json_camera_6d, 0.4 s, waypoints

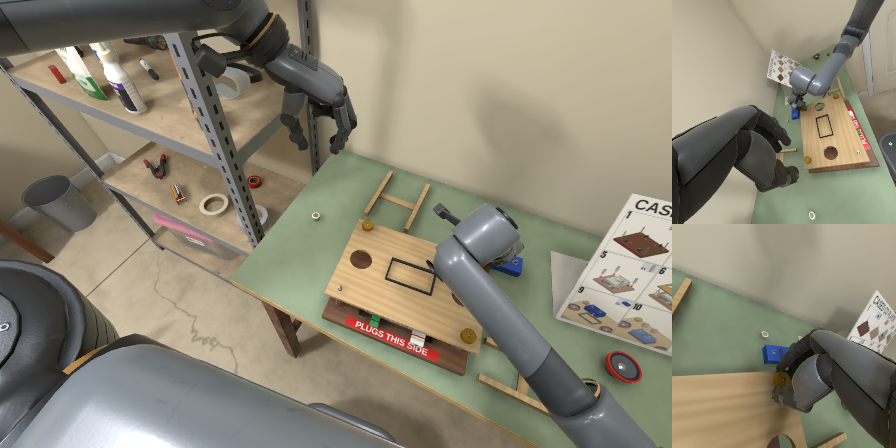R 310 78 646, 0 61 79, 87 -40 30, 20, tips 15 28 123, 25 66 125, 6 64 124, -14 43 57. L -26 -128 465, 0 60 80, -100 0 0, 32, tips 17 -22 123, 26 -71 125, 6 -71 125, -13 -40 66. Base. Camera 1493, 0 -60 -80
{"right": {"position": [0.310, 0.078, 0.646], "rotation": [-0.500, -0.686, 0.528, 0.866, -0.399, 0.302], "gripper": 0.020, "thumb": [0.015, 0.028, 0.123], "index": [0.025, 0.066, 0.125], "middle": [0.006, 0.064, 0.124], "ring": [-0.014, 0.043, 0.057]}, "left": {"position": [-0.026, -0.128, 0.465], "rotation": [0.003, 0.798, -0.603, -1.000, 0.000, -0.005], "gripper": 0.032, "thumb": [0.017, -0.022, 0.123], "index": [0.026, -0.071, 0.125], "middle": [0.006, -0.071, 0.125], "ring": [-0.013, -0.040, 0.066]}, "base": [0.000, 0.000, 0.000]}

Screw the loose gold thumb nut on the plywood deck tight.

{"right": {"position": [0.310, 0.075, 0.643], "rotation": [-0.934, -0.280, 0.223, 0.358, -0.740, 0.569], "gripper": 0.028, "thumb": [0.015, 0.024, 0.123], "index": [0.025, 0.069, 0.125], "middle": [0.006, 0.068, 0.124], "ring": [-0.013, 0.043, 0.057]}, "left": {"position": [-0.027, -0.127, 0.466], "rotation": [0.003, 0.797, -0.603, -1.000, 0.000, -0.004], "gripper": 0.032, "thumb": [0.017, -0.022, 0.123], "index": [0.026, -0.071, 0.125], "middle": [0.006, -0.071, 0.124], "ring": [-0.013, -0.040, 0.066]}, "base": [0.000, 0.000, 0.000]}
